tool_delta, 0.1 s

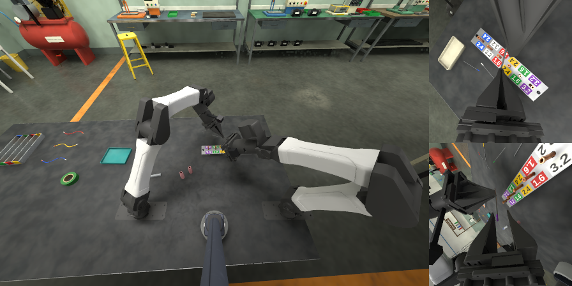R 55 515 410, -67 62 41, 45 78 -43, 26. L 38 532 458, 53 81 -26, -77 33 -56, 2. Head 0 52. Camera 638, 0 79 62, 100 0 0

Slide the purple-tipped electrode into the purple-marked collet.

R500497500501500500500 L500500500500500500498 E500499
